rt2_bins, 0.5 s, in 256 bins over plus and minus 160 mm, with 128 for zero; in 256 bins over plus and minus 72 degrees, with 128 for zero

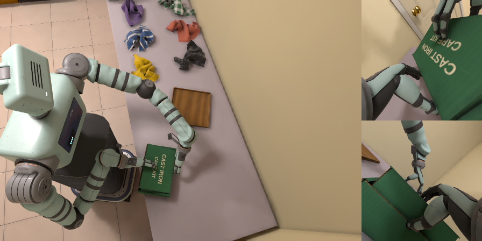R 378 -64 98, 54 -1 -84, 84 -2 54, 56, tips 12 5 104, 18 74 105, 3 74 105. L 518 -31 66, -11 0 -99, -2 100 0, 76, tips 13 6 104, 17 -83 106, 3 -83 106. Base. Camera 456 -299 1180, 5 42 -91, 99 10 10

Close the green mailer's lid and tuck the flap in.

0 120 129 114 129 164 129 96 129 127 128 128 127 129 129 127 128 128 128 128 128 128 128 14 127 128 128 128 128 128 128 128 128 128 128 128
